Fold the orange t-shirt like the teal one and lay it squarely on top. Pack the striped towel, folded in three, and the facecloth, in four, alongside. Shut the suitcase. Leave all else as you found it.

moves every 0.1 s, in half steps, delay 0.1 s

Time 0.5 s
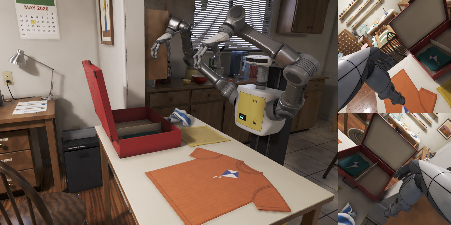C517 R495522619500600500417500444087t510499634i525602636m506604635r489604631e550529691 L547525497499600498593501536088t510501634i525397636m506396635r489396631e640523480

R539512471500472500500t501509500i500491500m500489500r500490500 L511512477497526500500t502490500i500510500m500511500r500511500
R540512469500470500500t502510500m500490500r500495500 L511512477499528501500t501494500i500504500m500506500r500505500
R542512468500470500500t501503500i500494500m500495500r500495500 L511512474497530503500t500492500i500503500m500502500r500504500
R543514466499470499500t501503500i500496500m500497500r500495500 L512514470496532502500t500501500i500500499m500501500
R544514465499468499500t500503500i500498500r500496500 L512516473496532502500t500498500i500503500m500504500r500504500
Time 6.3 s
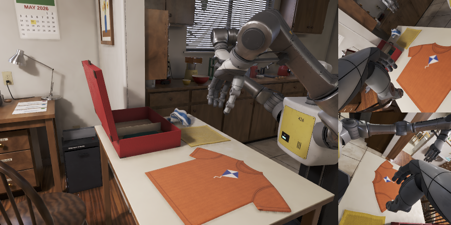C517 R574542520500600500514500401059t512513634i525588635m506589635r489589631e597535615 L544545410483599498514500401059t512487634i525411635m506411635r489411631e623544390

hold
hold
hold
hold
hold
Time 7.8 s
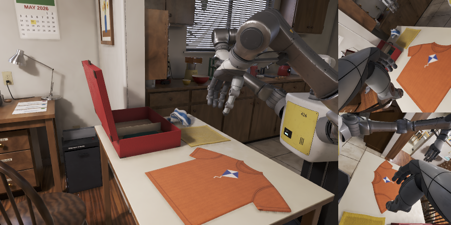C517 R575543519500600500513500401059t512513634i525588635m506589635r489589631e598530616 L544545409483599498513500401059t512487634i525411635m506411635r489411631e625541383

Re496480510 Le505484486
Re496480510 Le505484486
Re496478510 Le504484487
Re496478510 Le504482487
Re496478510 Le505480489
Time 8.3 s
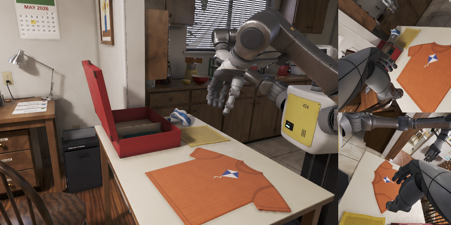C517 R575543519500600500513500401059t512513634i525588635m506589635r489589631e597524620 L544545409483599498513500401059t512487634i525411635m506411635r489411631e627537378

Re495478509 Le504480490
Re496478507 Le504480490
Re496478507 Le503480491
Re496478507 Le503480491
Re496476507 Le503478491
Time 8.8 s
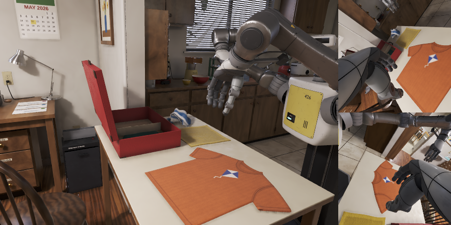C517 R575543519500600500513500401059t512513634i525588635m506589635r489589631e597518622 L544545409483598498513500401059t512487634i525411635m506411635r489411631e630531375

Re496476507 Le503478491
Re494476506 Le503476494
R503498503e496480504 L501498501e501480496
Re496486502 L501496501e499486499
Re496490502 Le497492500
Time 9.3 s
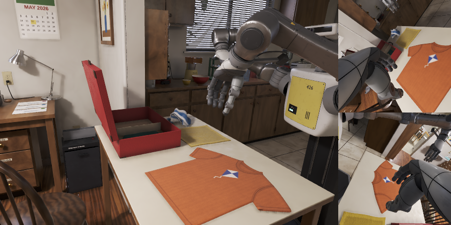C517 R575543519500600500513500401059t512513634i525588635m506589635r489589631e597511625 L544545409483598498513500401059t512487634i525411635m506411635r489411631e632525372

hold
R501496501e496496499 Le496494502
hold
hold
hold
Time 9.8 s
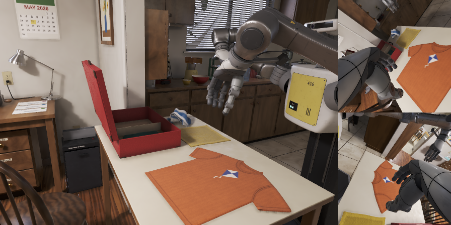C517 R575542519500600500513500401059t512513634i525588635m506589635r489589631e597509625 L544545409483598498513500401059t512487634i525411635m506411635r489411631e633523371

hold
R511506477500498500500t500502500i500498500m500498500r500498500 L493510499500498500500t500498500i500502500m500502500r500502500
R519514451500496500500t501505500i500495500m500495500r500495500 L483524495500494497500t501495500i500505500m500505500r500505500
R521522437500494500500r500495500 L476534491501494496500m500505500r500505500
R521524434500492500500t501504500i500495500m500495500r500495500 L474536492503494497500t501495500i500505500m500505500r500505500
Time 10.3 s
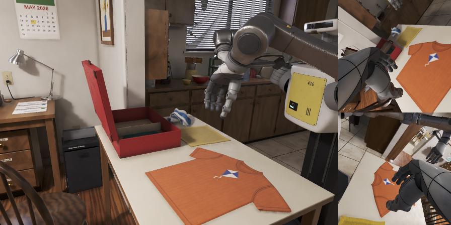C517 R577545513500600500515500401053t513516634i525585635m506585635r489586631e594509622 L541549408484599497516500401053t513484634i525415636m506414635r489414631e632524371

R525528433499492501500t500503500i500498500m500499500e465502444 L476538494500492497500t500496500i500502500m500501500
R527530431499492501500t501512498i500494499m500497499 L474542492500490497500t501488498i500507499m500503499
R528536430499492501500t500501500i500499500m500499500 L474544492500490497500t500499500i500501500m500501500
R526542426499492499500t500504500i500497500m500497500 L472550492501490496500
R525544424499490499500t499495501i500502501m500500501 L470552491501490496500
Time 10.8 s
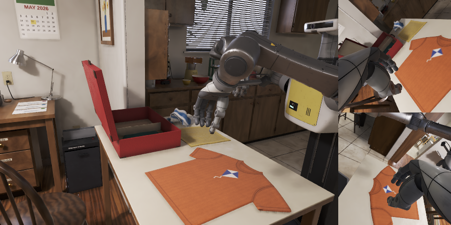C517 R583554494500600501522501403041t514523634i525580635m506581635r489583631e584510606 L534560406488599498523500403041t514476633i525420635m506418635r489418631e627529374

R525548427499490501500i500502500e468518426 L472554492501490496500
R526554429499490501500m500501500e471522429 L473554494500490497500t500501500
R527556431497490500500e473532427 L476556494500490497500
R524560434497490500500e475538427 L476560494501488496500
R521564437497490500500 L477560492501488496500
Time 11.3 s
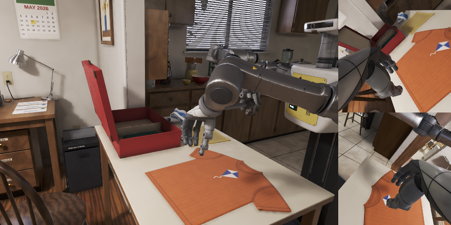C517 R589568474500600501531501405045t514520634i525582635m506581635r489583631e576515586 L526576403493600498532501405045t514480634i525419635m506418635r489418631e621536377

R521566440499490501500 L479562493501490496500
R520566441499490501500 L483562495501490496500e475528518
R518568449499490501500 L484560496500488497500e481522517
R517568453497490500500 L486560498500488497500
R517566459497490500500e496548446 L489558497500490497500
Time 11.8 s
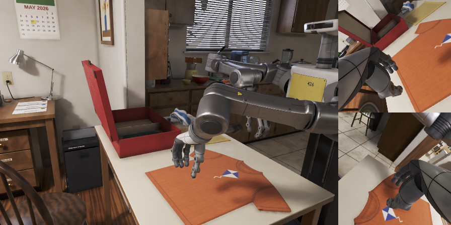C517 R594586458500600501540501409045t514520634i525582635m506582635r489583631e571526568 L521594401498600499542500409045t514480634i525419635m506418635r489418631e617543381

R515568464499490501500e497546453 L490558496500492497500
R512566467499492501500e500546456 L494556497
R511566471e502548463 L496556499
R511566477e502546469 L496554499500500500500
R511564480 L494548500
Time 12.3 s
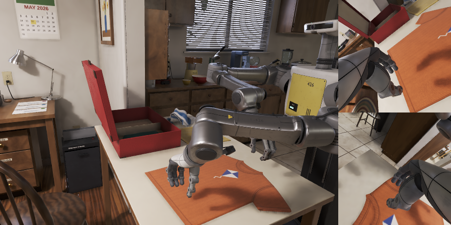C517 R597604448500600501546500411045t514520634i525582635m506582635r489583631e571538556 L518610400500600500546500411045t514480634i525419635m506418635r489418631e613551384

R508566483 L499546501
R508564486 L501544501
R508558488 L500538500
R507550493 L501534501
R503528497 L502520504
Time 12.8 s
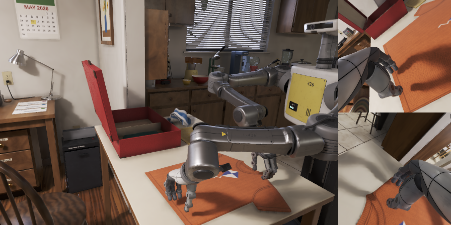C517 R599622444500600500546500411045t514520634i525582635m506582635r489583631e572550550 L517622399500600500546500411045t514480634i525419635m506418635r489418631e611557389

R501508501
L503494503
R503498503
hold
hold
hold
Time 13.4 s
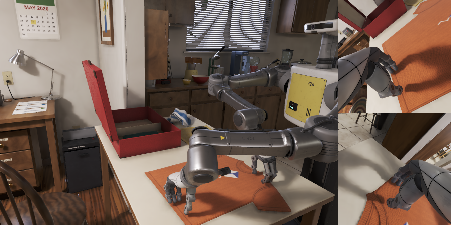C517 R599624443500600500546500411045t514520634i525582635m506582635r489583631e573553549 L517624399500600500546500411045t514480634i525419636m506418635r489418631e610559389

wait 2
R501502501 L504498504
R501506501 L504502504
R503508503 L503506503
R503508503 L503508503
R501508501 L504508504
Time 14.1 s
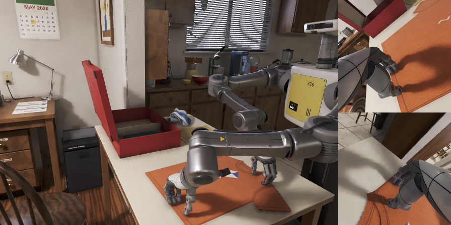C517 R599626443500600500546500411045t514520634i525582635m506582635r489583631e573554549 L517625399500600500546500411045t514480634i525419636m506418635r489418631e610559390

R501506501 L504506504
hold
hold
Rt500502500i500499500m500499500r500498500 Lt500499500i500502500m500502500r500502500
Rt501506500i500496500m500496500r500495500 Lt501496500i500505500m500505500r500505500
Rr500495500 Lr500505500
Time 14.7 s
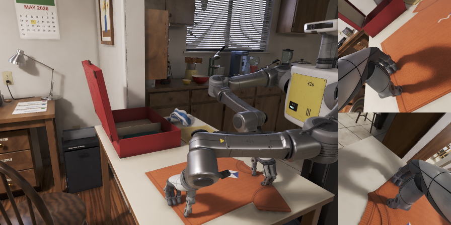C517 R599626443500600500546500411045t514520634i525581635m506581635r489581631e573555549 L517626399500600500546500411044t514479634i525420635m506419635r489419631e610560390

Ri500496500m500496500r500495500 Lt501496500i500505500m500505500r500505500
Rt501505500i500496500m500496500r500495500 Lt500497500i500505500m500505500r500505500
Ri500496500m500496500r500495500 Lt500497500i500505500m500505500r500505500
Rt501505500i500496500m500496500r500495500 Lt500497500i500505500m500505500r500505500
Rt501505500i500496500m500496500r500495500 Lt501496500i500505500m500505500r500505500
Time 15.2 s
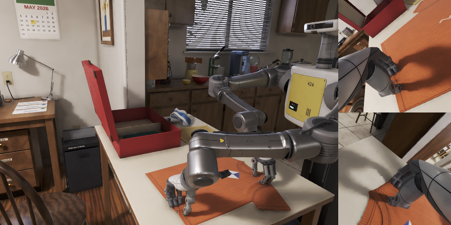C517 R599626443500600500546500411033t514525634i525575635m506574635r489573631e573555549 L517626399500600500546500411031t514474634i525427636m506427635r489427631e610560390

Rt501506500i500496500m500496500r500495500 Li500506500m500505500r500505500
Rt501506499i500496500m500496500r500495500 Lt501496500i500506500m500505500r500505500
Rt501506499i500496500m500496500r500495500 Lt501496500i500506500m500505500r500505500
Rt501505500i500496500m500496500r500495500 Lt501496500i500506500m500505500r500505500
Ri500496500m500496500r500495500 Lt501496500i500506500m500505500r500505500
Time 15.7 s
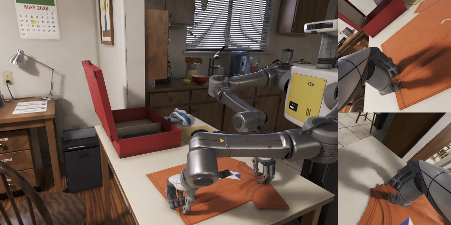C517 R599626443500600500546500411021t515531634i525569635m506568635r489565631e573555549 L517626399500600500546500411019t515469634i525435636m506435635r489435631e610560390

Rt501504500i500495500m500496500r500495500 Lt501496500i500506499m500505500r500505500
Rt501506500i500495500m500496500r500495500 Lt501496500i500507499m500505500r500505500
Ri500495500m500496500r500495500 Lt501495500i500506500m500505500r500505500
Rt501506500i500495500m500496500r500494500 Lt501495500i500505500m500505500r500505500
Rt501506500i500495500m500495500r500494500 Lt501495500i500505499m500505500r500505500
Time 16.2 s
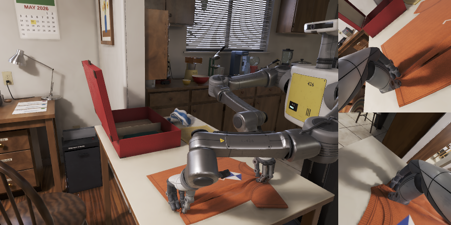C517 R599626443500600500546500411010t516536635i525562636m506562635r489557632e573555549 L517626399500600500546500411005t516464634i525444636m506442636r489443632e610560390

Rt501507500i500495500m500495500r500495500 Lt501495500i500504499m500506500r500505500
Rt501508499i500494500m500495500 L504502501t501494500m500506499
Ri500494499m500495500 Lt501497499i499501500m500502499
Rt501503499i500494499m500495500 Lt502484495i498507497m500506497
Ri500497499m500494499 Lt503472489i496514494m499509495
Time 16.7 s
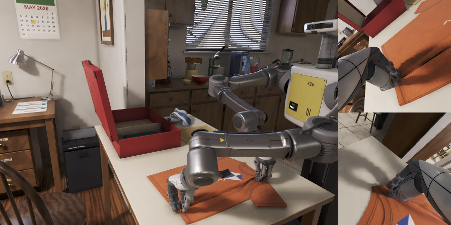C517 R599626443500600500546500411001t516539636i525556636m506556636r489552632e573555549 L517626399500600500546500411000t516463635i525447635m507445636r489449632e610560390

Rt502517495i498492497m500496498 Lt504465485i495517492m499512494
Rt504529489i496487494m499494495 Lt504465485
Rt505538483i495482491m499492494 Lt504466485
Rt505537484 Lt504465484m497512494
Rt505536484 Lt504465484
Rt505536483 Lt504465484
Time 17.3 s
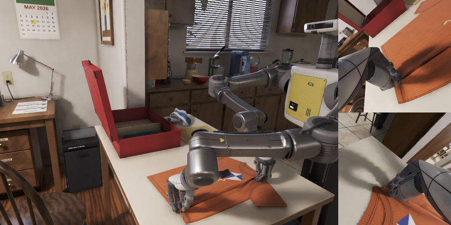C517 R599626443500600500546500411000t517540635i525556636m506556635r489552632e573555549 L517626399500600500546500411000t517461635i525450634m509446636r489449632e610560390

Rt505535483 Lt504465485
Rt505535483 Lt504465485
Rt505535483 Lt504465485
Rt504535483 Lt504465484
Rt504535484 Lt504465484
Rt504535484 Lt504465484
Rt504535484 Lt504465484
Rt505535484 Lt504465484
Rt505535484 Lt504465484
Rt505535484 Lt504465484
Rt505535484 Lt504465484
Rt505535484 Lt504465484
Rt505535484 Lt504465484
Rt505535484 Lt504465484
Rt505535484 Lt504465484
Rt505535484 Lt504465484
Rt505535484 Lt504465484
Rt505535484 Lt504465484
Rt505535484 L503502503t504465484
R503494503t505535484 L503494503t504465484
R503484503t505535484 L506482503t504465484
R504472501t504535484 L506470503t504465484
R506462503t504533484 L506460503t504466484
R506458503t504533484e497470503 L506456503t504469485
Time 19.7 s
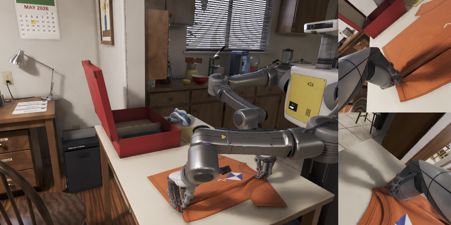C517 R599622443500600500546500411000t517543635i525556636m506554634r489551632e573553549 L517622399500600500546500411000t517457634i525452634m509445637r489449632e611559388

R506456503t504533484e498468496 L506454503t504469485
R504454501t504533484 L507454501t504469485
R504456501t504533484 L507456501t504468485
R504458501t504533484 L506458503t504468485
R506462503t504533484 L504460504t504469485
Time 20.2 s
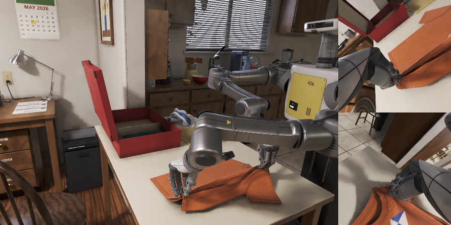C517 R600611443500600500546500411000t517543635i525556636m506554634r489551632e572545550 L518611399500600500546500411000t517457635i525451634m509445637r489449632e613553385

R506468503t504533484 L504464504t504469485
R504474501t504533484 L504472501t504469485
R503484500t504533484 L504484501t504468485
R501494501t504533484 Lt504468485
Rt504533484 Lt504469485
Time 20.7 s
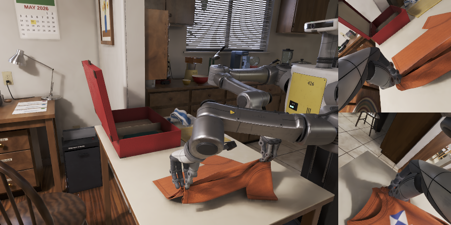C517 R600605443500600500546500411000t517543635i525556636m506554634r489551632e572540550 L518605399500600500546500411000t517457635i525451634m509445637r489449632e614550384

Rt504533484 Lt504469485
Rt504533484 L503496503t504469485
R503498503t504533484 Lt504468485
Rt504533484 Lt504468485
R502498504t504533484 Lt504469485
Rt504533484 Lt504469485
R503498503t504533484 Lt504469485
Rt504533484 Lt504468485
Rt504533484 Lt504468485
Rt504533484 Lt504469485
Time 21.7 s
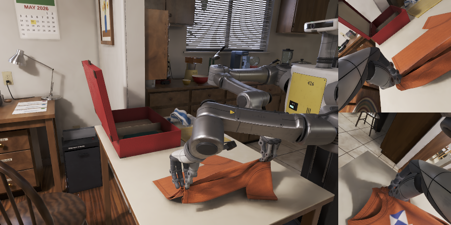C517 R600605443500600500546500411000t517543635i525556636m506554634r489551632e572540550 L518605399500600500546500411000t517457635i525451634m509445637r489449632e614550384

R503496503t504533484 L503494503t504469485
R503486503t504533484 L503484503t504469485e490490507
R503476503t504533484 L503474503t504468485e494486506
R506468503t504533484 L506468503t504468485e497484503
R506466503t504533484 L506468503t504469485
R507466501t504533484 L506464503t504469485
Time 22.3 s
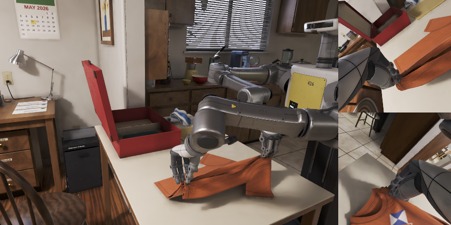C517 R601600443500600500546500411000t517543635i525556636m506554634r489551632e572538550 L519600399500600500546500411000t517457635i525451634m509445637r489449632e614547383

R507466501t504533484 L506462503t504469485
R507462501t504533484 L507460501t504468485
R507460501t504533484 L508460500t504468485
R508460500t504533484e503476497 L508460500t504469485
R508458500t504533484e504472496 L510458501t504469485
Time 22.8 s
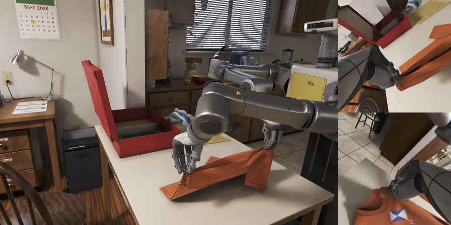C517 R602590443500600500546500411000t517543635i525556636m506554634r489551632e572532550 L520590399500600500546500411000t517457635i525451634m509445637r489449632e615543382

R508458500t504533484 L511456500t504469485
R511458500t504533484 L511456500t504468485
R514456500t504533484 L511456500t504468485
R516456498t504533484 L514454497t504469485
R518454495t504533484 L518454495t504469485e506474497
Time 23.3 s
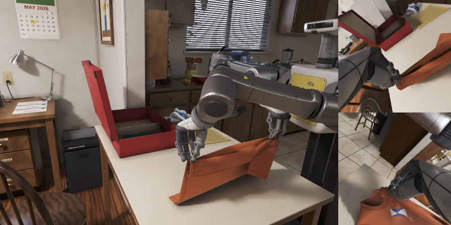C517 R604579442500600500546500411000t517543635i525556636m506554634r489551632e573525549 L522579398500600500546500411000t517457635i525451634m509445637r489449632e617538380

R520456494t504533484 L520454494t504469485
R521456492t504533484 L522454494t504468485
R522454491t504533484 L524454492t504468485
R524456489t504533484 L525456491t504469485
R527456489t504533484 L525456488t504469485
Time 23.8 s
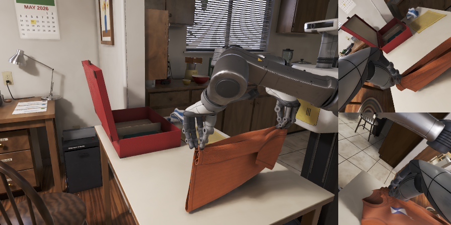C517 R609568439500600500546500411000t517543635i525556636m506554634r489551632e575518547 L527568396500600500546500411000t517457635i525451634m509445637r489449632e621532378

R528458488t504533484e512474481 L527456487t504469485
R528458488t504533484e514474480 L528456488t504468485
R527460487t504533484e514478477 L528460488t504468485
R527462487t504533484e512482478 L527462487t504469485
R524464487t504533484e512482478 L525464488t504469485
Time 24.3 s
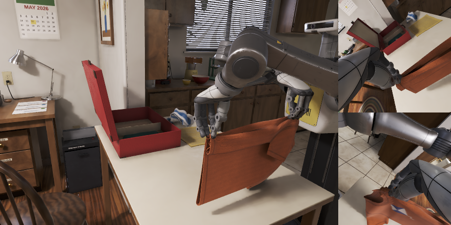C517 R616557435500600500546500411000t517543635i525556636m506554634r489551632e579511542 L534557391500600500546500411000t517457635i525451634m509445637r489449632e626527374

R525468488t504533484e512484478 L525466488t504469485
R527468487t504533484e514484477 L524466487t504468485
R525470485t504533484e514486477 L525468485t504468485
R524472484t504533484 L525472482t504469485
R525474485t504533484 L525474485t504469485
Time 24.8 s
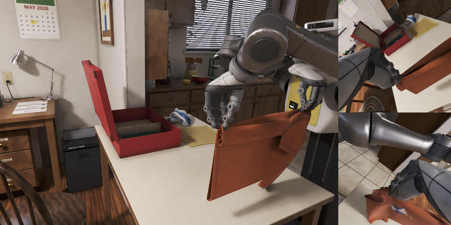C517 R622549431500600500546500411000t517543635i525556636m506554634r489551632e582505537 L540549387500600500546500411000t517457635i525451634m509445637r489449632e631523372

R525474485t504533484 L524474487t504469485
R522476485t504533484 L522474485t504468485
R522478485t504533484 L522476485t504468485
R521480487t504533484 L521480487t504469485
R521482487t504533484 L521482487t504469485
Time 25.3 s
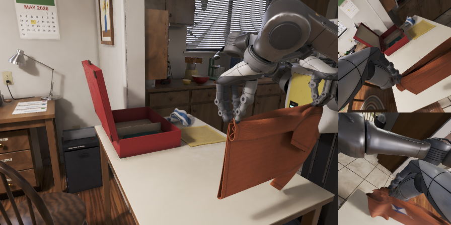C517 R628543426500600500546500411000t517543635i525556636m506554634r489551632e586501531 L546543382500600500546500411000t517457635i525451634m509445637r489449632e635521370

R518484490t504533484 L518484490t504469485
R513490495t504533484 L510490496t504468485
R504496501t504533484 L504494501t504468485
Rt504533484 Lt504469485
Rt504533484 Lt504469485
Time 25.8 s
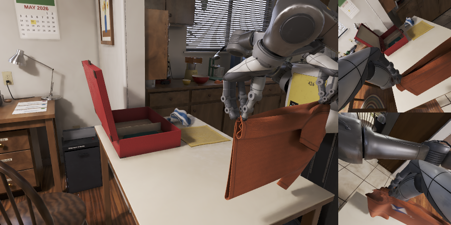C517 R630541424500600500546500411000t517543635i525556636m506554634r489551632e588499528 L548541380500600500546500411000t517457635i525451634m509445637r489449632e637520370

Rt504533484 Lt504469485
Rt504533484 Lt504468485
Rt504533484 Lt504468485
Rt504533484 Lt504469485
Rt504533484 Lt504469485
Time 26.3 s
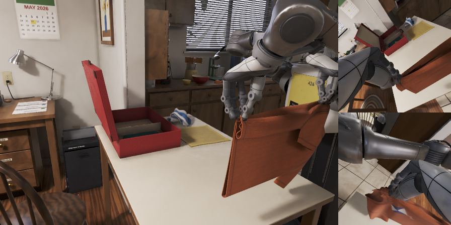C517 R630541424500600500546500411000t517543635i525556636m506554634r489551632e588499528 L548541380500600500546500411000t517457635i525451634m509445637r489449632e637520370

Rt504533484 Lt504469485
Rt504533484 Lt504468485
Rt504533484 Lt504468485
Rt504533484 Lt504469485
Rt504533484 Lt504469485
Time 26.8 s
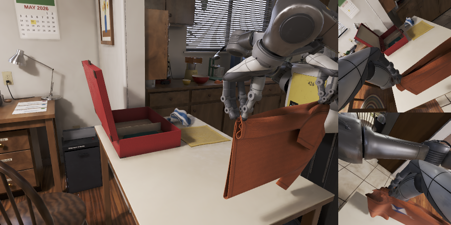C517 R630541424500600500546500411000t517543635i525556636m506554634r489551632e588499528 L548541380500600500546500411000t517457634i525451634m509445637r489449632e637520370

Rt504533484 Lt504469485
Rt504533484 Lt504468485
Rt504533484 Lt504468485
Rt504533484 Lt504469485
Rt504533484 Lt504469485
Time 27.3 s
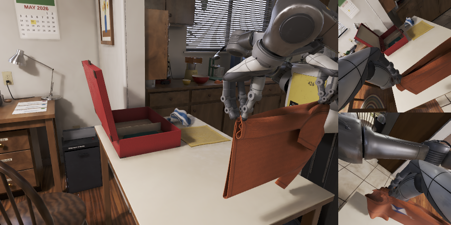C517 R630541424500600500546500411000t517543635i525556636m506554634r489551632e588499528 L548541380500600500546500411000t517457634i525451634m509445637r489449632e637520370

Rt504533484 Lt504469485
Rt504533484 Lt504468485
Rt504533484 Lt504468485
Rt504533484 Lt504469485
Rt504533484 Lt504469485
Rt504533484 Lt504469485
Rt504533484 Lt504468485
R499504510t504533484 L499504510t504468485
R495512517t504533484 L495512517t504469485
